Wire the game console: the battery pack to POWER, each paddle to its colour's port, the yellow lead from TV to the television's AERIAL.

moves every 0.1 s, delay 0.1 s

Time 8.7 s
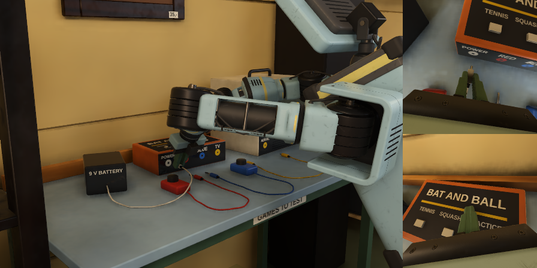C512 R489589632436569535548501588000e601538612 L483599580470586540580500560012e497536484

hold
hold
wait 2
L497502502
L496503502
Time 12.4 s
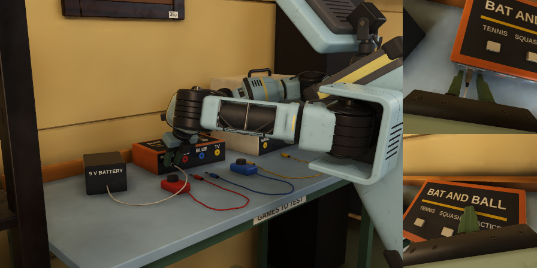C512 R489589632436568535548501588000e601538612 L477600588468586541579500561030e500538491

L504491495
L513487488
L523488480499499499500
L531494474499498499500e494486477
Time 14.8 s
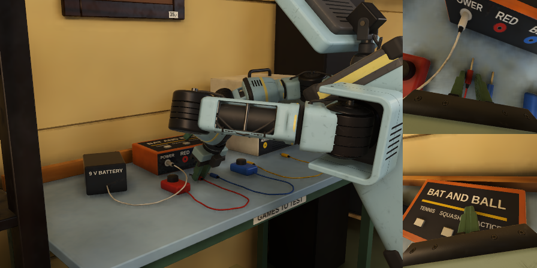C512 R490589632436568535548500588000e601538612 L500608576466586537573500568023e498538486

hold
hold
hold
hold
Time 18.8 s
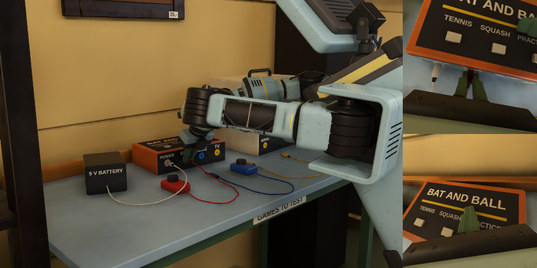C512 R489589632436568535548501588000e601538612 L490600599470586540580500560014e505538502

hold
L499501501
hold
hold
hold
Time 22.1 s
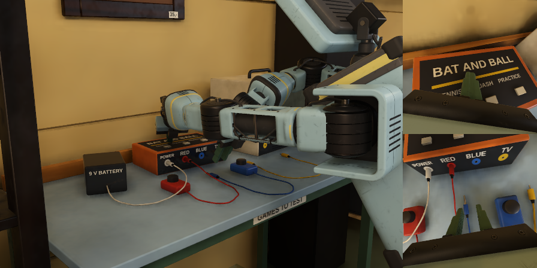C512 R519596582466587537573500568029e597527606 L473588623484569571598500521000e516548515

hold
hold
hold
R498502503
hold
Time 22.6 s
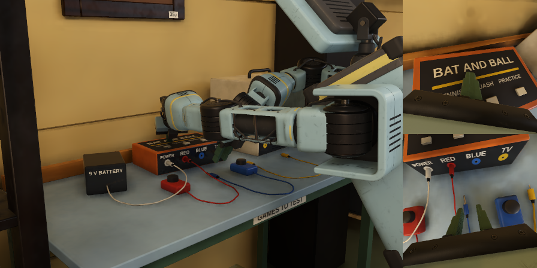C512 R519596582466587537573500568029e597527606 L473588623484568572598500521000e515548515

R498502502
hold
hold
R495507500500501500497
R492513499500503500493
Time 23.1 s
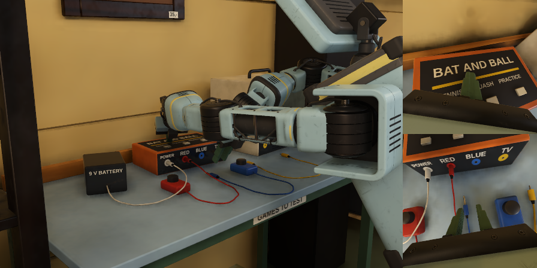C512 R518596582466586537573500568029e596528606 L473588623484568572598500521000e515548515

R490522497500504500500
R490529497499504500500
R493526499
R496519501500501500500
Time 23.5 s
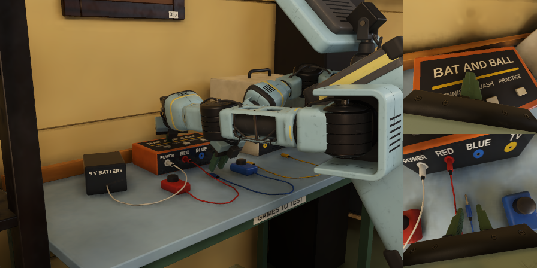C512 R515606581468587538577500564025e592535602 L473588623484568572598500521000e515548515

R498513501
R498508501
hold
R499507502499500500477
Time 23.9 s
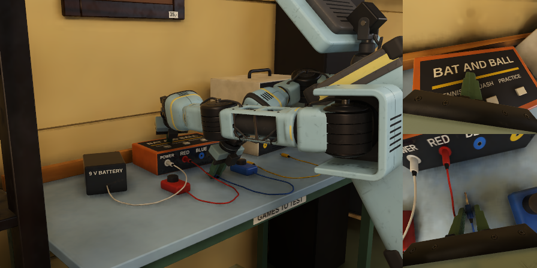C512 R515609581468586539577500563022e592536601 L473588622484568572598500521000e515548515

hold
hold
R497507500
hold
hold
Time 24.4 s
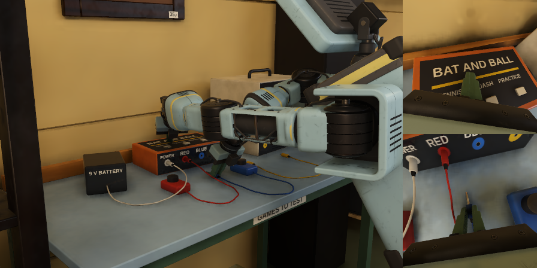C512 R515609581468586539578500563012e592536601 L473588623484568571598500521000e515548515

R497500500
R497494503
R497484516500501500500
R498480528500502500500
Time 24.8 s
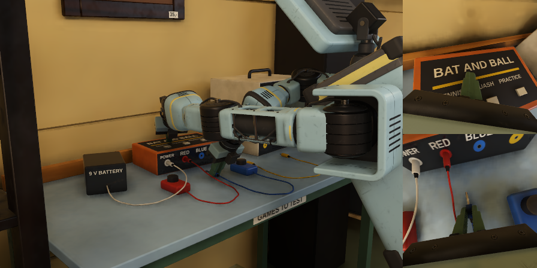C512 R514604585468586539578500563012e593534603 L473588622484568572598500521000e515548515

R499485537500503500500
R498493540500503500500
R495498531500502500500
R493500519
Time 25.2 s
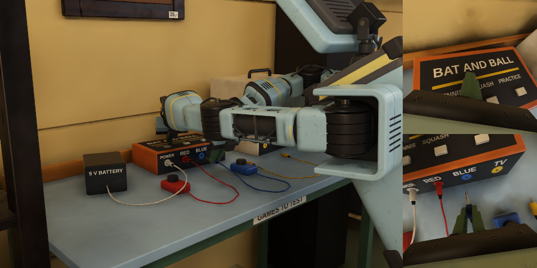C512 R514601598469586540580501560012e598532608 L473588623484568572598500521000e515548515

R495501509501501500500
hold
hold
hold
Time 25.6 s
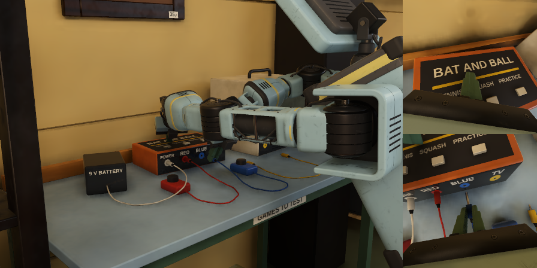C512 R513601600470586541581500559012e598533608 L473588623484568572598500521000e515548515

R495502505
R491502510499499499500
R490503511
R491502511
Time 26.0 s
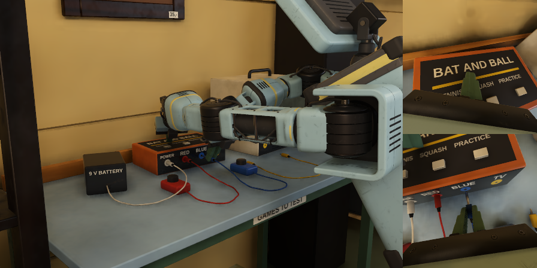C512 R511601603470586540580500560012e597534608 L473588623484568572598500521000e515548515

R490502511
R490502513
R489502513
R488502514
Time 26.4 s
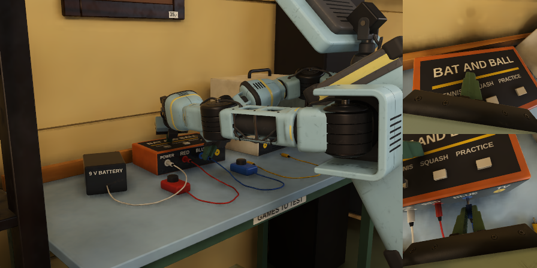C512 R508601608471587540580500560012e596535607 L473588622484568571598500521000e515548515

R489501514
R489502515501500501500
R492502511
hold
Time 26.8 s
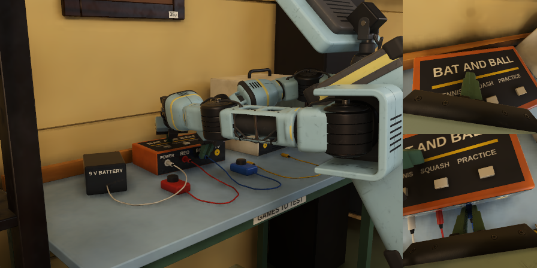C512 R506601610471587539580500560012e595536605 L473588622484568571598500521000e515549515

hold
R495502507
R496502505
R498502503
R499502501
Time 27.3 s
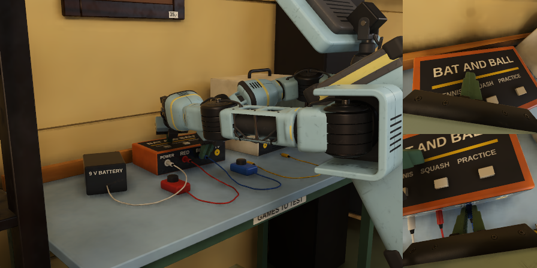C512 R506601610471587540580500560012e595536606 L473588623484568571598500521000e515548515

hold
R499502501
hold
hold
R499502500500500500518
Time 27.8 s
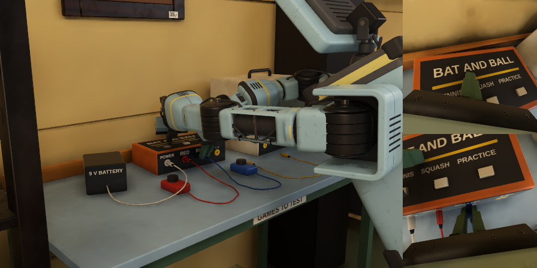C512 R506601610470586540580500560012e596536606 L473588623484568572598500521000e515548515

hold
hold
hold
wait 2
R501496499
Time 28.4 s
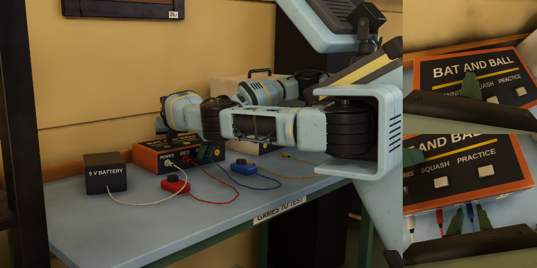C512 R506601609470586541580500560030e596536606 L473588623484568572598500521000e515548515

R505490497
R517487497
R531487498e522479520 Le504506504
R542492502
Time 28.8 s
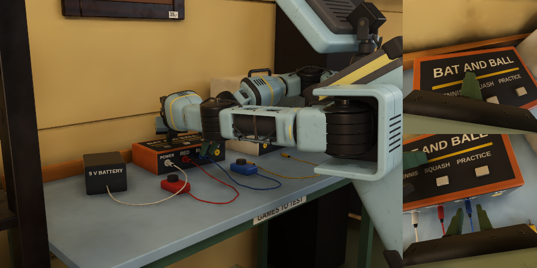C512 R514596607469586541580500560030e601530611 L473588623484568572598500521000e515548515

R548499505
R551503507499500499500
R551503508
R547503507
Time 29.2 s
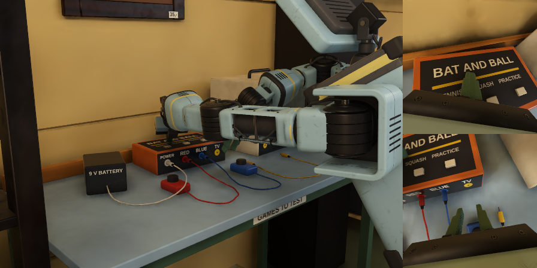C512 R537595609469586540580501560030e618525623 L473588623484568572598500521000e515548515

R542504506
R531504505
R518503503
R507502502
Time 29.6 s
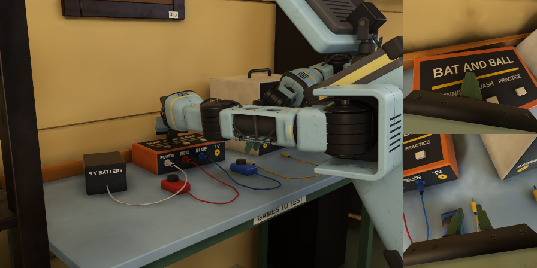C512 R551596610469586540580501560030e630524628 L473588623484568572598500521000e515548515

hold
hold
hold
R496507503500500499497
R494514506500500499492
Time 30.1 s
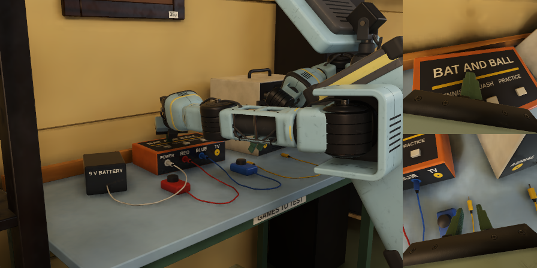C512 R551596611470587540580500560027e629525629 L473588623484568572598500521000e515548515

R492523508500501500500
R491529508500502500500e491513499
R493527506e491510498
R496519503
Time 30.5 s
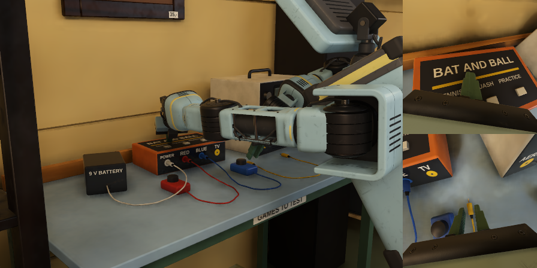C512 R549606613471587541581500558022e626530628 L473588623484568572598500521000e515548515

R499513501
R499509501
hold
R499506501
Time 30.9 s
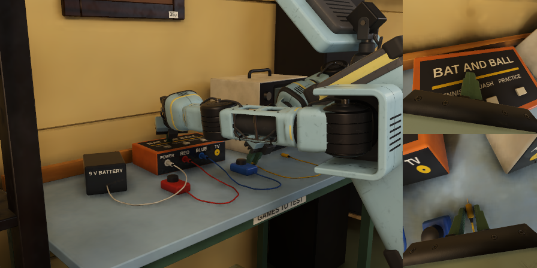C512 R549609613471586541581500558022e625531628 L473588622484568572598500521000e516548515

R499506501499500499478
hold
hold
hold
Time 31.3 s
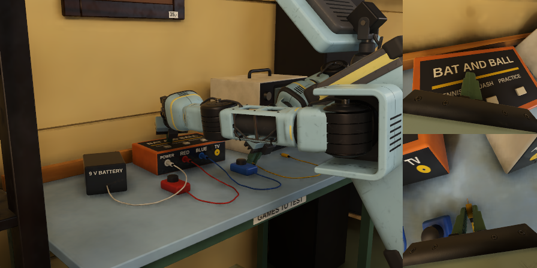C512 R549609613471586541581499558012e625531628 L473588622484568572598500521000e515548515

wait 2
R498500501
R497493501
R491480501
R484471500
